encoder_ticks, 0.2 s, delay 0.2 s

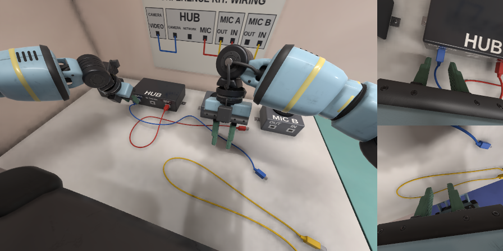R joints 123 6 -87 76 -67 105 -99, 458 3 107, -42 -8 -90, -11 -99 13, 30. L joints 139 67 -118 103 74 -54 43, 597 408 59, 50 1 -87, 1 -100 0, 36. Torso joints 340. Base. Camera 211 24 438, 63 20 -75, 31 -95 0
3446,2118,1053,2908,1284,3246,920,30,3631,2810,711,3217,2889,1434,2535,36,340,0,0,2048

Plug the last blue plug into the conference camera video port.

3436,2134,1068,2935,1262,3251,433,30,3665,2891,752,3325,2972,1425,2557,36,339,0,0,2048
